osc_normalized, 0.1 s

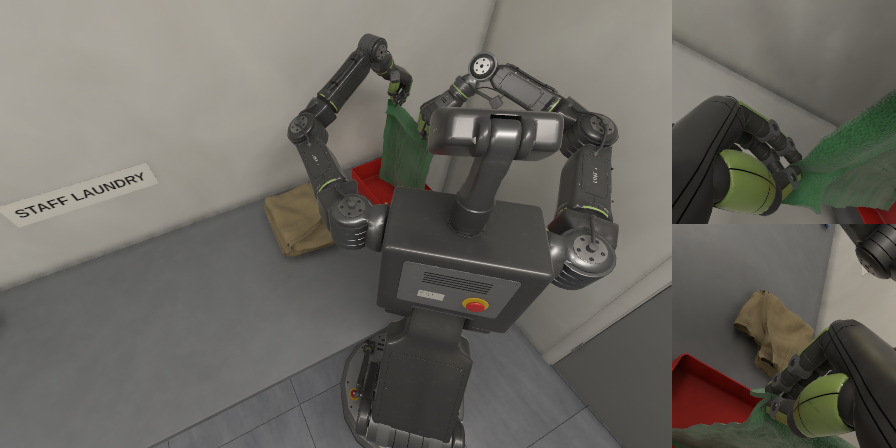R 445 77 374, 13 10 -99, -58 81 1, 0, tips 16 38 125, 22 51 126, 4 51 126, -13 47 122, -27 48 109. L 609 201 386, 13 10 -99, -63 78 -1, 0, tips 19 -45 122, 24 -59 126, 4 -53 124, -13 -49 122, -28 -51 109. Base. Camera -408 115 973, 61 19 -77, 25 -97 -4

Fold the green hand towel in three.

[-0.014, -0.006, -0.007, 0.000, 0.000, 0.000, 1.00, 0.000, 0.000, 0.000, 0.000, 0.000, 0.000, 0.000, 0.000, 0.000, 0.000, 0.000, 0.000, 0.000, 0.000, 0.000, -0.014, -0.001, -0.003, -0.001, -0.012, 0.014, 1.00, 0.000, 0.000, 0.000, 0.000, 0.000, 0.000, 0.000, 0.000, 0.000, 0.000, 0.000, 0.000, 0.000, 0.000, 0.000, 0.000, 0.000, 0.000]
